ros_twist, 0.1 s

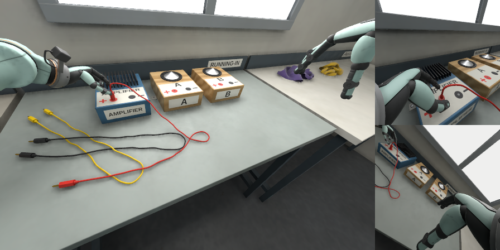R 430 -361 260, 0 0 -100, 100 0 0, 81, tips 13 -10 103, 18 89 104, 3 90 105. L 707 78 112, -1 -71 -71, -100 1 0, 19, tips 13 -17 104, 12 -61 105, 6 -37 62. Base. Head -17 25. Camera 257 -28 360, 67 -26 -69, -28 -96 10

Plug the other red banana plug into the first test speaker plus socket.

right_twist: {linear: {x: 0.000, y: 0.000, z: 0.000}, angular: {x: 0.00, y: 0.00, z: 0.00}}
right_gripper: {position: 0.081}
right_thumb: {thumb_x: 0.000, thumb_y: 0.000, thumb_z: 0.000}
right_index: {index_x: 0.000, index_y: 0.000, index_z: 0.000}
right_middle: {middle_x: 0.000, middle_y: 0.000, middle_z: 0.000}
left_twist: {linear: {x: -0.013, y: 0.098, z: 0.132}, angular: {x: 0.23, y: -0.02, z: 0.00}}
left_gripper: {position: 0.019}
left_thumb: {thumb_x: 0.000, thumb_y: 0.000, thumb_z: 0.000}
left_index: {index_x: 0.000, index_y: 0.000, index_z: 0.000}
left_middle: {middle_x: 0.000, middle_y: 0.000, middle_z: 0.000}
cmd_vel: {linear: {x: 0.000, y: 0.000}, angular: {z: 0.00}}
head: {pan: 0.00, tilt: 0.00}
